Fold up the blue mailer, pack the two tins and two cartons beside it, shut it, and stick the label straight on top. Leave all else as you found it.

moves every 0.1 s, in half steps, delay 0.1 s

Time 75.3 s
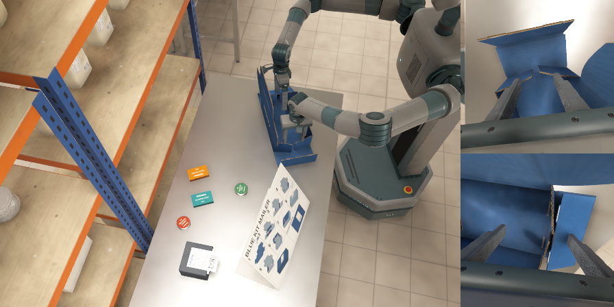C558 R545891562503599484485517597128e583813647 L553882501499600500401499488068e607780445

R504514488492500498500
R500456512466500495500
R494420544464500494500
R490418572477500497500e532476591
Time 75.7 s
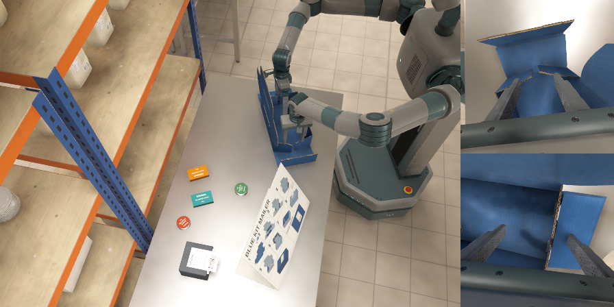C558 R545891561504597477485523596128e583815648 L553882501499600500401499488068e607780445

R486432593e531470577
R484446601497500499487e529470571
R482466590 Le494510506
R483484571
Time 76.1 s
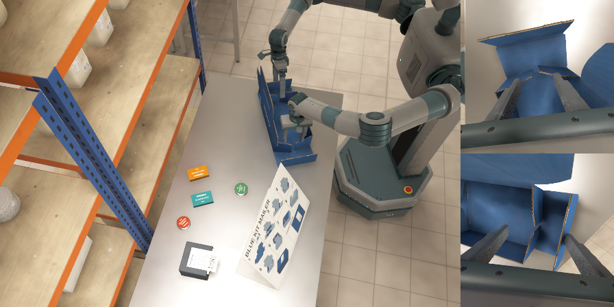C558 R542880576504596471485529594115e588810663 L553882501499600500401499488068e607780444

R487492543
hold
hold
hold
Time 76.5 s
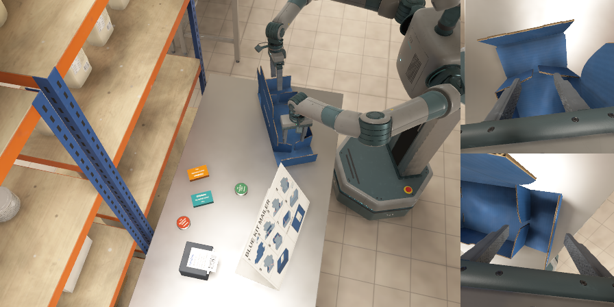C558 R540879583505596471485530594115e591809668 L553882501500600500401500488068e607780445

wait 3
R501486497
R503480493503500501500
R503502486508500502500
R504538479515500502500
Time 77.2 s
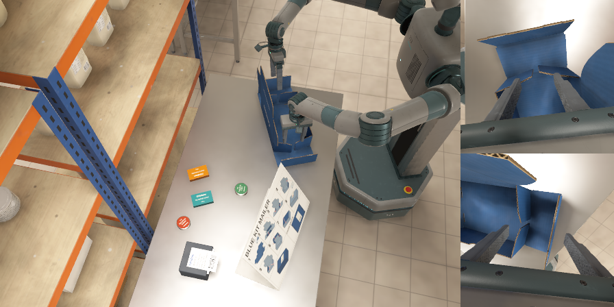C558 R540878583505596471485529594115e591808668 L553882501500600500401500488068e607780445

R505574478520500502500
R504592479521500504500
R504592484516500504500
R502580485514500503500
